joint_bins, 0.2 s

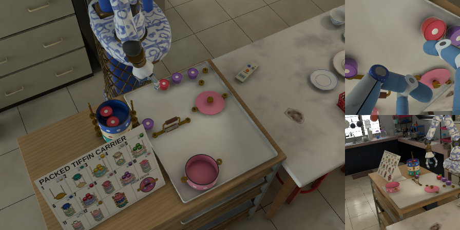R joints 47 16 30 137 9 31 -108, 356 -45 129, 3 21 -98, 12 97 22, 55, tips 0 28 102, 34 20 147, -34 20 146. Torso joints 581. Base. Camera 1308 -420 1419, -49 25 -84, 46 89 -1

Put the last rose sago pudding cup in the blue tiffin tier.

108 146 132 133 104 114 119 99 128 128 128 128 128 128 128 128 128 128 128 128 128
